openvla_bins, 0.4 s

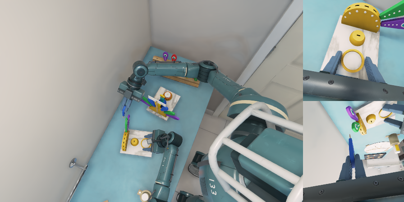R -127 36 1004, -37 83 41, 89 44 -9, 8. L -29 223 1132, -63 22 74, 11 -92 37, 57. Base. Camera 1163, -4 -37 -93

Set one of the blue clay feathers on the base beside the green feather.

123 168 140 109 120 78 1 128 128 128 128 128 128 109 128 128 128
